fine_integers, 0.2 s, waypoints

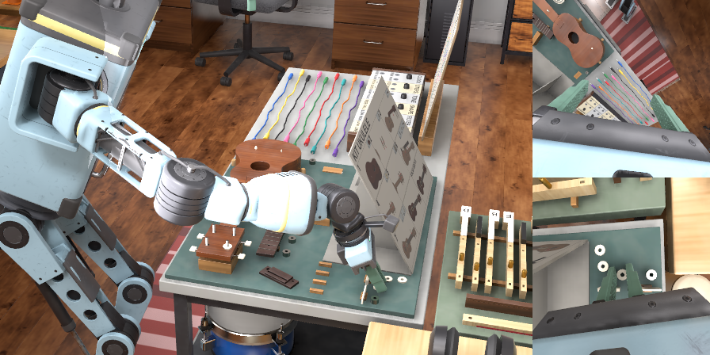R 684 -356 827, 47 -1 -88, -3 -100 0, 18. L 366 282 1210, 0 0 -100, -42 91 0, 110. Base. Camera 494 -1782 1878, -3 87 -49, 100 4 1
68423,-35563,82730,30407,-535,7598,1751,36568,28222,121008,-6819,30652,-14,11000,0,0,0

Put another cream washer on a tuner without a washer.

68324,-35535,83629,30422,-542,7564,32,36650,28180,121052,-6819,30652,-13,11000,-25,25,-2
